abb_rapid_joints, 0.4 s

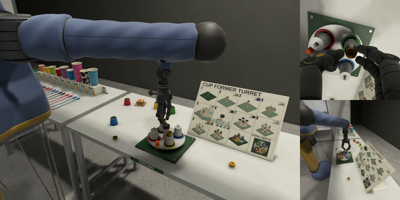R joints 88 59 -105 111 -75 -7 132, 663 -392 128, 0 0 -100, 99 16 0, 27, tips 0 -25 177, 15 25 178, -15 25 178. Torso joints 841. Base. Camera -248 -944 710, 75 53 -40, 57 -82 -2
MoveAbsJ [88.4,58.9,-105.4,110.7,-74.7,-6.9,131.9], vmax, fine, tool0;
g_MoveTo 27.1;
Set_thumb [0.0,-24.7,176.9];
Set_index [15.2,25.1,178.2];
Set_middle [-15.2,24.6,178.1];
Set_torso [840.8];
Set_base [0.0,0.0,0.0];

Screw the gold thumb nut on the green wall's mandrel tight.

MoveAbsJ [89.5,58.6,-107.4,110.3,-73.6,-6.5,87.7], vmax, fine, tool0;
g_MoveTo 32.1;
Set_thumb [0.0,-28.2,176.9];
Set_index [15.2,26.0,178.2];
Set_middle [-15.2,26.9,178.0];
Set_torso [843.5];
